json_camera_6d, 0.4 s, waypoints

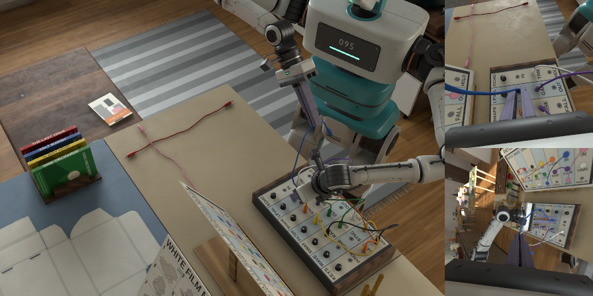R 254 -73 1360, 39 91 13, -39 3 92, 3. L 228 145 1529, -28 27 92, 83 -41 37, 11. Base. Camera 1325, 0 -67 -75
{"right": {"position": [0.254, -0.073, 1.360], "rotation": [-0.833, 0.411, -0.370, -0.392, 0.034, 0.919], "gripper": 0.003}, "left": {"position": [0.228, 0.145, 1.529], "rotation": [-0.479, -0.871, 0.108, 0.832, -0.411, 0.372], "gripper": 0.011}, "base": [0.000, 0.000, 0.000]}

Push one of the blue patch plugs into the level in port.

{"right": {"position": [0.254, -0.073, 1.360], "rotation": [-0.833, 0.411, -0.370, -0.392, 0.033, 0.920], "gripper": 0.000}, "left": {"position": [0.228, 0.154, 1.538], "rotation": [-0.479, -0.871, 0.110, 0.832, -0.411, 0.372], "gripper": 0.000}, "base": [0.000, 0.000, 0.000]}
